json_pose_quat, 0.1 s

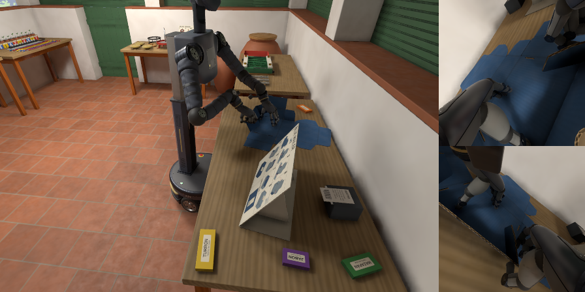R 400 -104 47, 7 0 -100, 100 5 7, 15, tips 17 26 105, 17 68 106, 7 43 72, -10 40 64, -21 39 57. L 499 29 16, 2 -1 -100, -84 55 -3, 96, tips 15 10 124, 21 -103 125, 4 -104 125, -12 -104 122, -28 -103 103. Base. Camera 666 -1380 780, -28 77 -57, 94 34 0
{"right": {"position": [0.400, -0.104, 0.047], "rotation": [0.025, 0.689, 0.724, 0.025], "gripper": 0.015, "thumb": [0.017, 0.026, 0.105], "index": [0.017, 0.068, 0.106], "middle": [0.007, 0.043, 0.072], "ring": [-0.010, 0.040, 0.064], "little": [-0.021, 0.039, 0.057]}, "left": {"position": [0.499, 0.029, 0.016], "rotation": [0.007, -0.476, 0.879, -0.012], "gripper": 0.096, "thumb": [0.015, 0.010, 0.124], "index": [0.021, -0.103, 0.125], "middle": [0.004, -0.104, 0.125], "ring": [-0.012, -0.104, 0.122], "little": [-0.028, -0.103, 0.103]}, "base": [0.000, 0.000, 0.000]}

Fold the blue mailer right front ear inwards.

{"right": {"position": [0.403, -0.093, 0.045], "rotation": [0.024, 0.666, 0.745, 0.026], "gripper": 0.000, "thumb": [0.018, 0.037, 0.101], "index": [0.019, 0.058, 0.102], "middle": [0.007, 0.043, 0.068], "ring": [-0.010, 0.040, 0.061], "little": [-0.021, 0.040, 0.055]}, "left": {"position": [0.497, 0.030, 0.004], "rotation": [-0.004, -0.474, 0.880, 0.003], "thumb": [0.016, 0.009, 0.124], "index": [0.021, -0.104, 0.125], "middle": [0.005, -0.109, 0.125]}, "base": [0.000, 0.000, 0.001]}
